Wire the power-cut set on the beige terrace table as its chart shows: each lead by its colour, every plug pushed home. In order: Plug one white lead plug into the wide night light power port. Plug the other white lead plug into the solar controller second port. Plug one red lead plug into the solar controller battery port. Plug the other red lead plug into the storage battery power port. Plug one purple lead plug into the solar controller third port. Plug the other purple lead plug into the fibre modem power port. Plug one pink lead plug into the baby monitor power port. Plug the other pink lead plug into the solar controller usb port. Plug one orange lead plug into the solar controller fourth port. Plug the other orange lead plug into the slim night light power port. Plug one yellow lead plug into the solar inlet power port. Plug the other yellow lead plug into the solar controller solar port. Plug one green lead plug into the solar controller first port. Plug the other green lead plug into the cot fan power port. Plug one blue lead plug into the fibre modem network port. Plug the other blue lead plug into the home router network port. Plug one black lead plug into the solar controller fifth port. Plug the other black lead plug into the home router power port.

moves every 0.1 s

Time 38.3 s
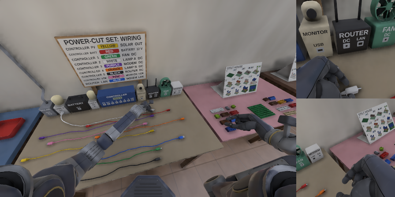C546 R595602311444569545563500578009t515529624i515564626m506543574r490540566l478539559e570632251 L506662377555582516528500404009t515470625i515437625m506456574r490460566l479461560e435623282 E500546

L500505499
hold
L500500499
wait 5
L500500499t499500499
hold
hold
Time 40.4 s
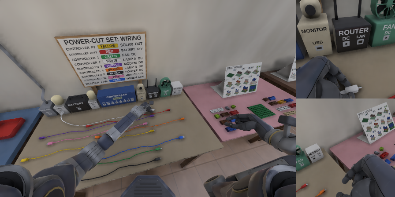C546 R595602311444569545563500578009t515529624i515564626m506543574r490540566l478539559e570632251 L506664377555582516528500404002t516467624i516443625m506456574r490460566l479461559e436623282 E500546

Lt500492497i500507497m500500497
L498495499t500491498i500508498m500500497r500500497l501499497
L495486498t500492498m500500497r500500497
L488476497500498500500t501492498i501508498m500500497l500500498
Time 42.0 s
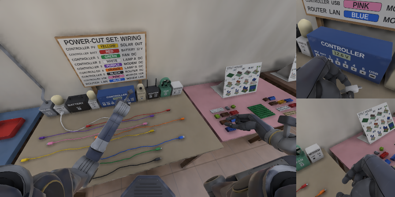C546 R595602311444569545563500578009t515529624i515564626m506543574r490540566l478539559e570632251 L459639372530582549585500448001t515465624i517443626m506455563r490457556l478458551e432628269 E500546

L471500498500481500500t502486495i501515494
L473502499500481500500t502491497i501510497
L475503500500481500500t502493498i501507498
L477504501500481500500
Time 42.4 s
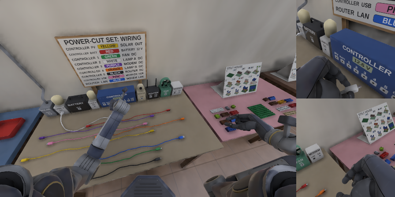C546 R595602311444569545563500578009t515529624i515564626m506543574r490540566l478539559e570632251 L446640372515582556597500474002t516466624i516443626m506455563r490457556l478458551e433628271 E500546

L479506502500481500500t500493498m500500501r500500501
L481507503500481501500
L484508504500482501500
L486510505500482500500
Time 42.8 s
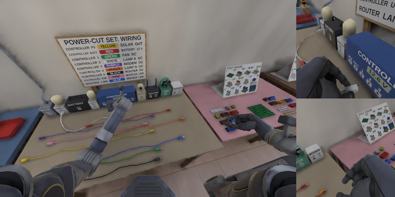C546 R595602311444569545563500578009t515529624i515564626m506543574r490540566l478539559e570632251 L437643374498582558600500502002t516466624i516442626m507455563r490457557l478458551e434625277 E500546

L488512507500481500500e505488522
L492514508500483500500e506487522
L496515509500486500500
L500515509500491500500
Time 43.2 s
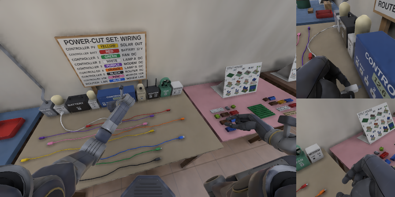C546 R595602311444569545563500578009t515529624i515564626m506543574r490540566l478539559e570632251 L433650378484582556596500527002t516466624i516442626m507455564r490457557l478458551e437620286 E500546

L503515509500496500500t500492498i502509497
L504513508t500493498i502508497
L504510507i501508497
L503506504
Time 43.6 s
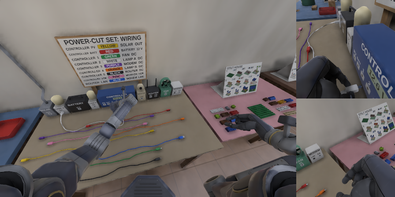C546 R595602311444569545563500578009t515529624i515564626m506543574r490540566l478539559e570632251 L435655382482582555595501531002t516466624i517443625m507455564r490457557l478458551e441617290 E500546

L501503501
hold
hold
hold
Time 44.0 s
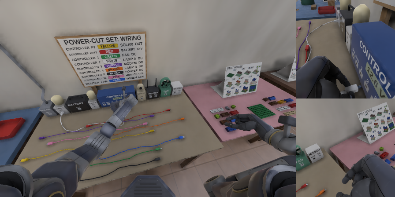C546 R595602311444569545563500578009t515529624i515564626m506543574r490540566l478539559e570632251 L435656382482582555595500531002t516466624i516443625m507455564r490457557l478458551e441617291 E500546

L499499502500504499500
L498499505499506499500
L497499505499504500500
L498500504500502500500
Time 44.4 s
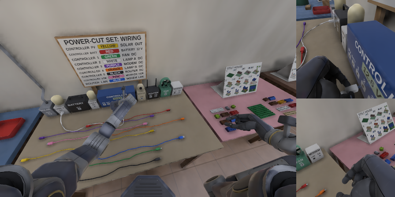C546 R595602311444569545563500578009t515529624i515564626m506543574r490540566l478539559e570632251 L434656384485582555597500526002t516466624i516443625m507455564r490457557l478458551e440617291 E500546

L499500503
L499499503
hold
hold
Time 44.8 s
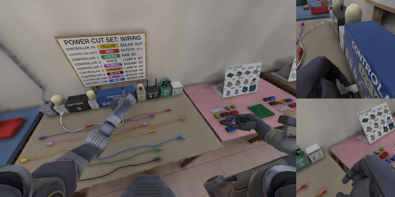C546 R595602311444569545563500578009t515529624i515564626m506543574r490540566l478539559e570632251 L434656385486582555597500525002t516466624i516443625m507455564r490457557l478458551e440616292 E500546

Lt500491497i501509497
Lt501489497i502511497m500500499r500500499
Lt501485495i502515494
L499500502500498500500t502478492i504522490
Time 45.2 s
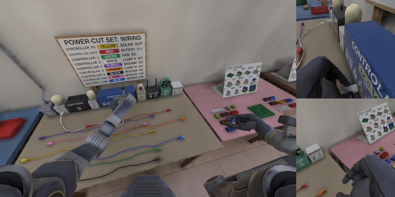C546 R595602311444569545563500578009t515529624i515564626m506543574r490540566l478539559e570632251 L434656385486582555597500525002t515466624i516443626m507455563r490457556l478458551e440616292 E500546

L499500504500496500500t503475490i505526488
L500500505501495500500
L500500506501495500500i504525488
L500500507500495500500
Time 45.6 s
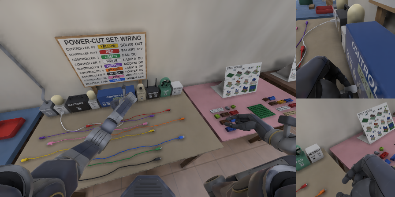C546 R595602311444569545563500578009t515529624i515564626m506543574r490540566l478539559e570632251 L434657387482582554595500532001t513465624i516443625m507455563r490457556l478458551e443613295 E500546

L500499508500495500500t506476490
L500499508501496500500
L500500507501497500500
hold
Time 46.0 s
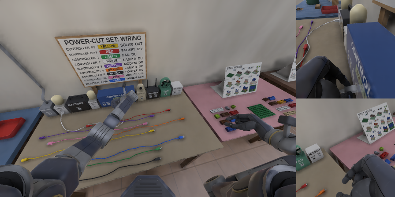C546 R595602311444569545563500578009t515529624i515564626m506543574r490540566l478539559e570632251 L434656388478582552592500538000t513464623i516443625m507455563r490457556l478458551e446609299 E500546

hold
hold
L499500503501504500500
L498500500501508500500t508477491
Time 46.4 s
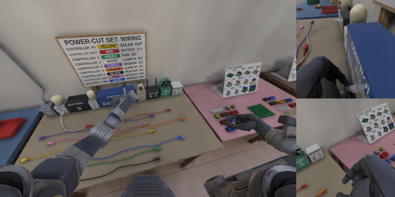C546 R595602311444569545563500578009t515529624i515564626m506543574r490540566l478539559e570632251 L434656388479582553593500537000t513464623i516442626m507455563r490457556l478458551e445610299 E500546

L498500498500510500500
L498500497500509500500
L499500497501506500500
hold
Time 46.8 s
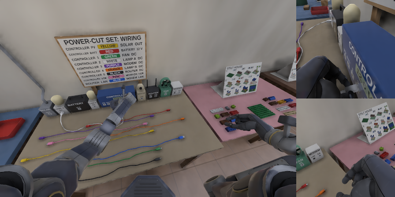C546 R595602311444569545563500578009t515529624i515564626m506543574r490540566l478539559e570632251 L434657387485582555597500525001t516465624i516443625m507455563r490457556l478458551e441615293 E500546

Lt504482493i503519492
L500499499t503489497i502511496
Li502511496
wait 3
L499499498
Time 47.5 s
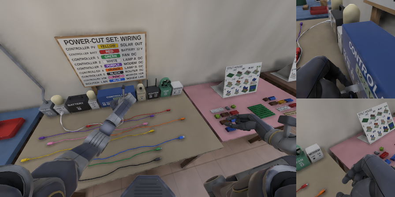C546 R595602311444569545563500578009t515529624i515564626m506543574r490540566l478539559e570632251 L434656387486582556597500525002t516466624i517443625m507455563r490457556l478458551e441615292 E500546

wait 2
L500499499t502491497i501509497
Lt500497499i500503499
Lt500501500i500499500
Lt500502500i500498500
Lt500503500i500497500
Lt501504500i500496500
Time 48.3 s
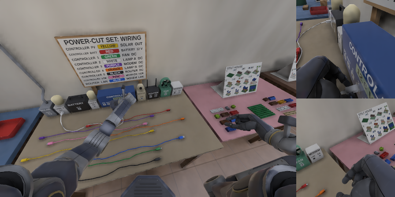C546 R595602311444569545563500578009t515529624i515564626m506543574r490540566l478539559e570632251 L434656387486582556597500525006t516468625i516441626m507455563r490457556l478458551e441615292 E500546

hold
Lt499501500i499497500m500501505r500501502l501502502
L500498498m500501504r500502506l500501502
L504488494m500501508r500501505l501502506
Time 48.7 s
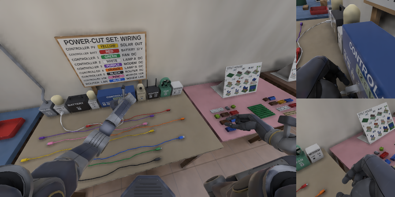C546 R595602311444569545563500578009t515529624i515564626m506543574r490540566l478539559e570632251 L434656387486582556597500525010t516471625i516437626m507456566r490458558l478459552e441615292 E500546

L511478490m500500505r500501503l500501503
L524474487500503500500r500500502l501502504
L536474486500507500500m500500502r500500502l501501503e502503496
L542478487500513500500m500500502r500500502
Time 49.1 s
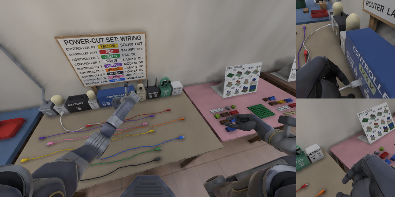C546 R595602311444569545563500578009t515529624i515564626m506543574r490540566l478539559e570632251 L444646382489582556598500520009t515471625i515436626m507456571r490459563l479461557e441617290 E500546

L544484489499517500500r500500502l500500502
L544489490499518500500m499500502r500500502
L543492491500519500500
L542494493500519500500
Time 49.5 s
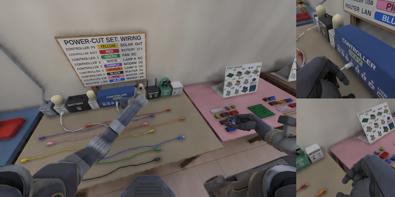C546 R595602311444569545563500578009t515529624i515564626m506543574r490540566l478539559e570632251 L463640378504582557600500493009t515471625i515436626m506457573r490459565l479461559e443620287 E500546

L542496494500519500500m500500501r500501501
L541498494500519499500e501502498
L540499495500519499500
L539499495501519500500
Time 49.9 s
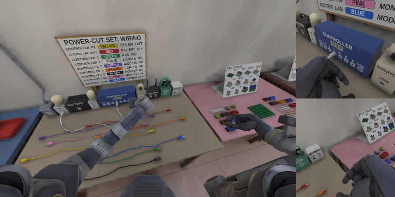C546 R595602311444569545563500578009t515529624i515564626m506543574r490540566l478539559e570632251 L482639375520582553594500465009t515471625i515436626m506457574r490460566l479461559e444620286 E500546

L539500495501519500500
L538501496500519500500
L537503496500519499500
L537504496500519499500e501498503
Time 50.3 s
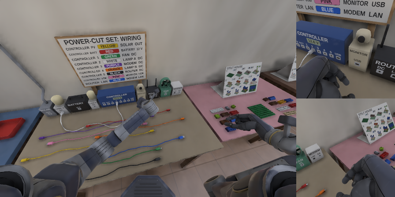C546 R595602311444569545563500578009t515529624i515564626m506543574r490540566l478539559e570632251 L500640373534582546580500440009t515471625i515436626m506457574r490460566l479461559e446621286 E500546

L537504496500519500500
L535505498500518500500
L534507498500518500500
L533508498500519499500
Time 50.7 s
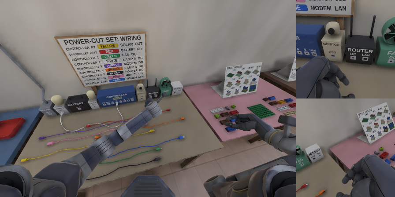C546 R595602311444569545563500578009t515529624i515564626m506543574r490540566l478539559e570632251 L516643372545583534560500420009t515471625i515436626m506457574r490460566l479461559e447619288 E500546

L530509498500518499500
L523509498500515500500
L518509498500512500500
L512510499500508499500e499497503
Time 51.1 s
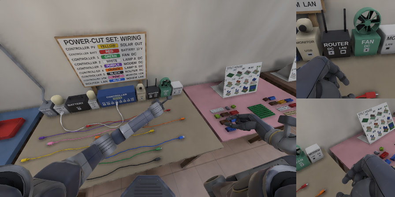C546 R595602311444569545563500578009t515529624i515564626m506543574r490540566l478539559e570632251 L528647371552583523540500408009t515471625i515436626m506457574r490460566l479461559e449618289 E500546

L507511499500505499500
L502507499
hold
hold
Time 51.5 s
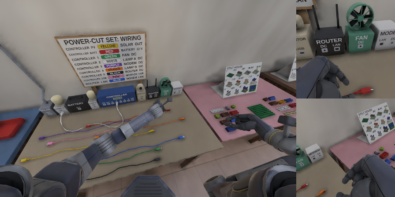C546 R595602311444569545563500578009t515529624i515564626m506543574r490540566l478539559e570632251 L530651371553582520536499407009t515471625i515436626m506457574r490460566l479461559e448618290 E500546

hold
hold
hold
L499499500
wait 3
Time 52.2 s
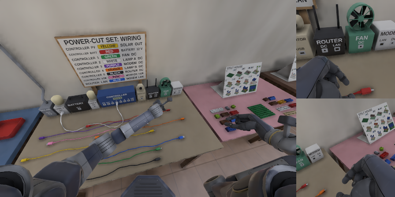C546 R595602311444569545563500578009t515529624i515564626m506543574r490540566l478539559e570632251 L530650371553582520536499407009t515471625i515436626m506457574r490460566l479461559e448618290 E500546

L507505503501502500500
L515512508501505500500
L519516510501507500500
L519517511501507500500
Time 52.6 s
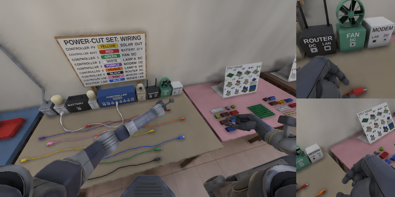C546 R595602311444569545563500578009t515529624i515564626m506543574r490540566l478539559e570632251 L536656375554582517529500404009t515471625i515436626m506457574r490460566l479461559e452615292 E500546

L515517508
L509516504
L503513501
L500509500
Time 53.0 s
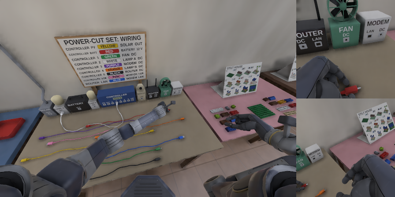C546 R595602311444569545563500578009t515529624i515564626m506543574r490540566l478539559e570632251 L540663377555582516527501404009t515471625i515436626m506457574r490460566l479461559e457613294 E500546

L500505499500501500500
hold
hold
Lt499495500i500505500
Li500506500
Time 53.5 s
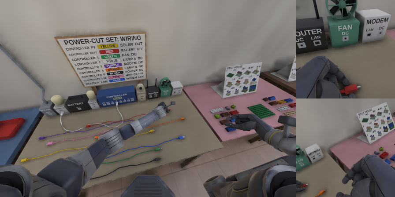C546 R595602311444569545563500578009t515529624i515564626m506543574r490540566l478539559e570632251 L540664377555582515526500403008t516470625i515437626m506457574r490460566l479461559e458613294 E500546

Lt499494500i500506500
Lt500494500i501506500
Lt500496499i501504499
Lt500489496i502511496m500500498r500500498l500499499
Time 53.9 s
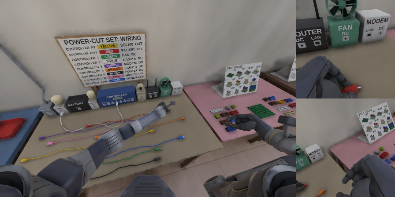C546 R595602311444569545563500578009t515529624i515564626m506543574r490540566l478539559e570632251 L540663377555582515526500403002t516467625i516442626m506457574r490460566l479461559e458613294 E500546

Lt501482493i503518492m500500497r500500497l501500497
Lt500488496i501511496l501499497
Lt500491497i501508497m500500497r500500497
Lm500500497r500500497l501499498
Lm500500497l500500498
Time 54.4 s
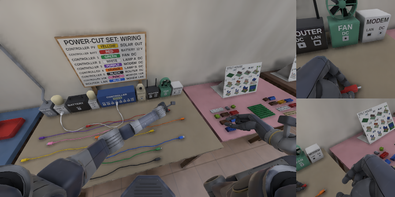C546 R595602311444569545563500578009t515529624i515564626m506543574r490540566l478539559e570632251 L540664377555582515526500403001t516466624i516443625m506456570r490460562l479460556e458613294 E500546

L499498499m500500497r500500497l500500498
L496490499
L493481498t500492498m500500497r500499497l500499498
L485472497500498499500e483503500
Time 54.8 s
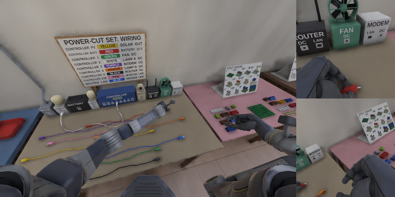C546 R595602311444569545563500578009t515529624i515564626m506543574r490540566l478539559e570632251 L539660376555582515526501403002t515466624i516443625m506456567r490460559l479460553e456614294 E500546

L476468496500495500500i501508498m500500497l500499498e478505498
L466468494500492500500t501491497i501508497m500500497r500499499e477508493
L459471493500490500500t501489497i502510497l500499499e477510488
L454474493500488500500t501487496i502512496m500499498r500499499e478511486
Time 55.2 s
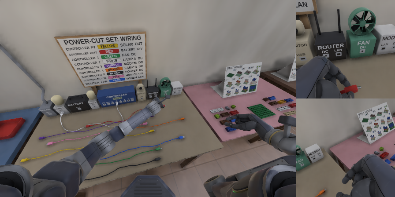C546 R595602311444569545563500578009t515529624i515564626m506543574r490540566l478539559e570632251 L525646375553582521537501407002t515466624i516443625m506456564r490459557l478459552e446617291 E500546

L451478493500487500500t501486495i502513495r499499499e481511485
L450483493500486500500t502485495i503515494e483511483
L450485493500486500500t502483494i503517493r499499499e485510483
L449487494500486500500r500499499
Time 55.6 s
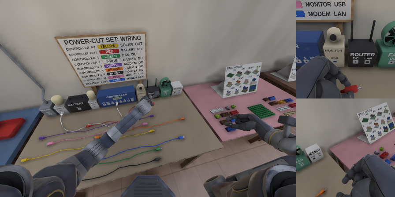C546 R595602311444569545563500578009t515529624i515564626m506543574r490540566l478539559e570632251 L504638372548582532555500416001t515465624i517443625m506455563r490458556l478458551e438622283 E500546

L448489494500485501500
L447492494500484501500
L448494494499484500500
L448495495499483500500e492505487
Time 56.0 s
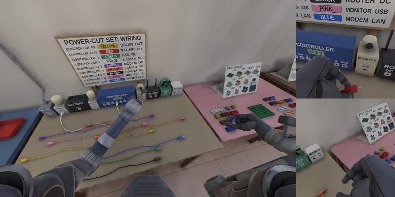C546 R595602311444569545563500578009t515529624i515564626m506543574r490540566l478539559e570632251 L481634371539582542572500431001t515465624i516443625m506455563r490457556l478458551e434626275 E500546

L448497496500483501500e492504489
L448499496500482501500e494504489
L449500496500482500500t502486495i502513495e496503491
L452502497500482500500t502487496i502512496
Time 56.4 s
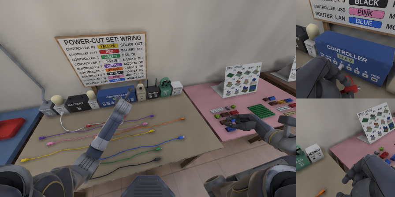C546 R595602311444569545563500578009t515529624i515564626m506543574r490540566l478539559e570632251 L458634370527582550588500452001t515465624i516443625m506455563r490457556l478458551e431628271 E500546

L454504498500481500500t502489497i502510497
L457506499500481500500t502491498i502509497
L459507499499482501500t501493498i501508497
L462508500499482501500t501493498
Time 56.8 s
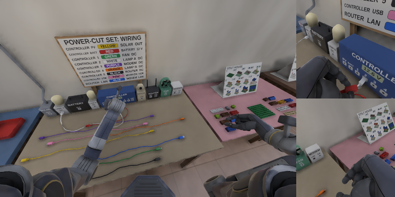C546 R595602311444569545563500578009t515529624i515564626m506543574r490540566l478539559e570632251 L438636370512582555598500478002t516466624i516442626m506455563r490457556l478458551e431628270 E500546

L465510501500481500500m500500501
L469512503500481500500i501507498r500500501e496495510
L473513504500482500500e496493513
L476516506500482501500
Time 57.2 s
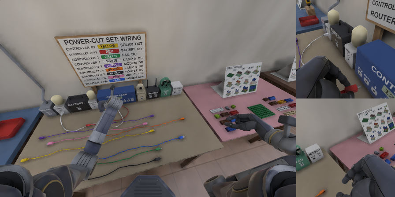C546 R595602311444569545563500578009t515529624i515564626m506543574r490540566l478539559e570632251 L424641371496583556600500506002t516466624i516442626m506455563r490457557l478458551e430626274 E500546

L481518507500483500500
L487519508500486500500
L493519509500490500500t501491497i501510496r500500499
L498518509500495500500t501493498i501508497
